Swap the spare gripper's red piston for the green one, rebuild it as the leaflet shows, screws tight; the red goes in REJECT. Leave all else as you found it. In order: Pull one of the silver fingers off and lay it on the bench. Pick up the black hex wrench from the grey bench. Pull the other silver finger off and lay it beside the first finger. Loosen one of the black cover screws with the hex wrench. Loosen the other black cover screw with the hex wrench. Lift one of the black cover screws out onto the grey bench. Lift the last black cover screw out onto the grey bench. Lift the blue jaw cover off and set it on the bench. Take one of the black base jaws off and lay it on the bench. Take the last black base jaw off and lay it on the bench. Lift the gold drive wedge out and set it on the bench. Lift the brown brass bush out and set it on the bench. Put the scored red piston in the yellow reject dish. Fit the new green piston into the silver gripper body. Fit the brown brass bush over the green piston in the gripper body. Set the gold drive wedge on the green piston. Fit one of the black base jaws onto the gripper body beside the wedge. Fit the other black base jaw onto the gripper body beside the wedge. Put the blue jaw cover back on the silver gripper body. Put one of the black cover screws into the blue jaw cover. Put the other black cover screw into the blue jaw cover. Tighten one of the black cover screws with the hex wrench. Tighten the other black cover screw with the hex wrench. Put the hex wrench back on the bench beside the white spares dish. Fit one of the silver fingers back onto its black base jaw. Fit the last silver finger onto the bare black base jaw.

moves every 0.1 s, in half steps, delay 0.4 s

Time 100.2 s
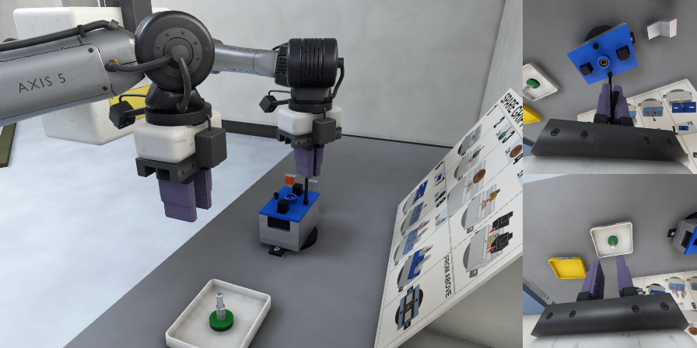C523 R477552346500600500540500592022e399520325 L518562395500600500581500559005e520528476

L499502502500384500500
L499502502500384500500
L499502502500384500500
L499502502500394500500e501506503
L499494502500436500500
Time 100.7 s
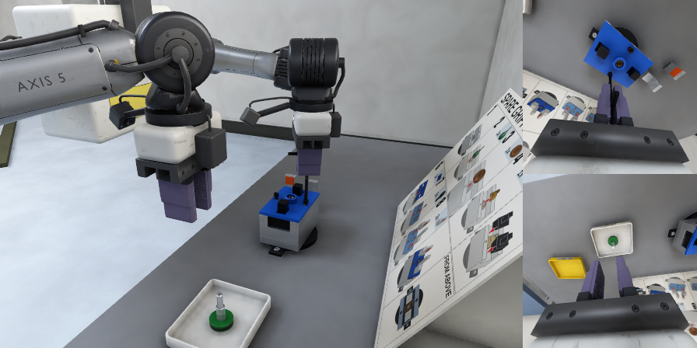C523 R477552346500600500540500592022e399519325 L518562396500600500492500600005e520530476

L499488502500490500500
L500488500501550498500
L501494498500592500500
L500498496500612500500
L501498498500616500500
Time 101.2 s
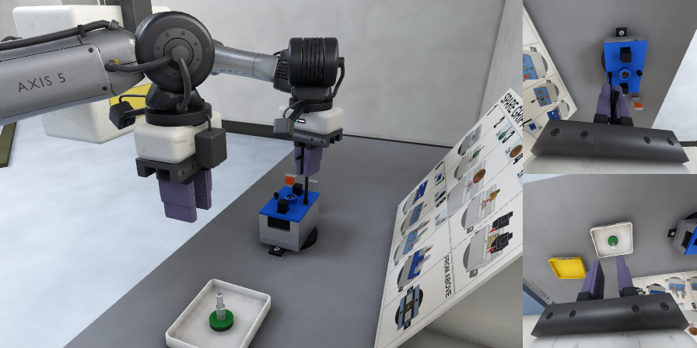C523 R477552346500600500540500592022e399519325 L518561396500600500423500564005e520532476

L499500497500618500500
L499500497500616500500e501486498
L499500497500616500500
L500500500500616500500
L498502499500618500500
